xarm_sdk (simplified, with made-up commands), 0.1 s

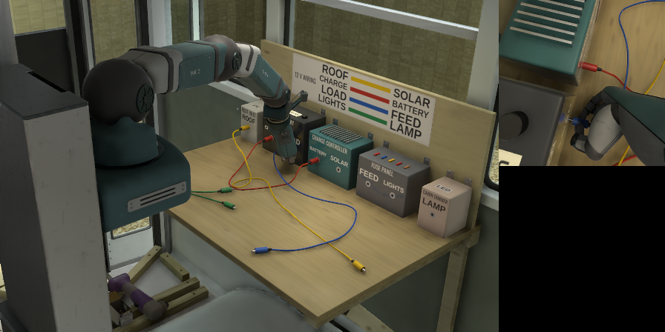R 747 313 41, 48 62 -62, -19 -62 -76, 3, tips 17 33 107, 19 56 109, 7 46 63. Base. Camera -416 -890 806, 58 68 -44, 76 -65 1
arm.set_servo_cartesian([747.1, 313.3, 41.2, -129.3, -10.5, -29.2])
arm.set_gripper_position(24)
arm.move_thumb(17.1, 33.0, 107.1)
arm.move_index(19.4, 55.9, 108.5)
arm.move_middle(6.5, 45.5, 62.8)
base.move(0.0, 0.0, 0.0)

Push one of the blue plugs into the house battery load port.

arm.set_servo_cartesian([748.6, 313.4, 40.0, -129.1, -10.6, -29.3])
arm.set_gripper_position(0)
arm.move_thumb(16.9, 39.0, 103.1)
arm.move_index(20.7, 46.3, 103.8)
arm.move_middle(6.6, 45.5, 62.9)
base.move(0.2, 0.0, 0.0)
